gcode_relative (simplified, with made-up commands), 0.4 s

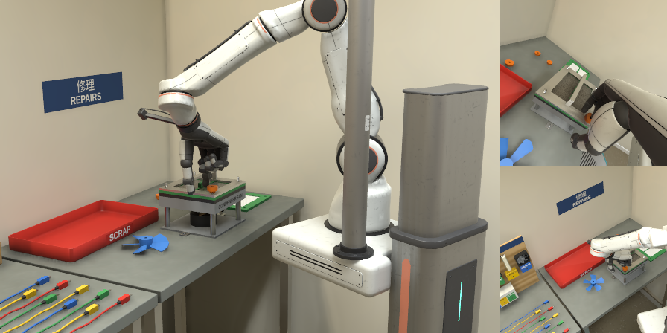R 466 197 155, 0 0 -100, 40 -92 0, 37, tips 21 26 176, 22 105 177, 8 62 105, -14 57 94, -30 56 85. Base. Camera -953 1188 605, 75 -62 -23, -64 -77 0

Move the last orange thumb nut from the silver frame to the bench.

G91 G1 X-11.9 Y-30.6 Z-2.0 A0.0 B0.0 C0.0 S37.2
M100 (index) -0.6 1.0 -0.2
